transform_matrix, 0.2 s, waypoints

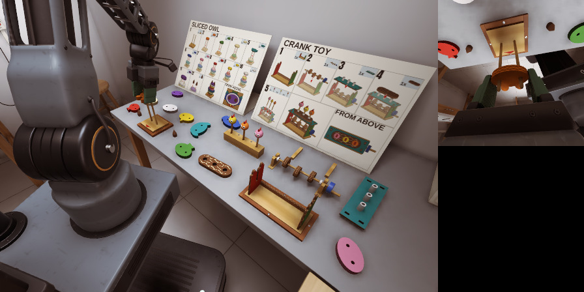R 420 120 883, -23 11 -97, -44 -90 0, 59. Base. Camera -122 -317 1227, 71 23 -67, 29 -96 -2
matrix: 0.866 -0.441 -0.235 0.420 -0.427 -0.897 0.112 0.120 -0.260 0.004 -0.966 0.883; gripper: 0.059
base: 0.000 0.000 0.000

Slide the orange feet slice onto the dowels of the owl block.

matrix: 0.821 -0.441 -0.361 0.422 -0.403 -0.897 0.180 0.120 -0.403 -0.002 -0.915 0.875; gripper: 0.056
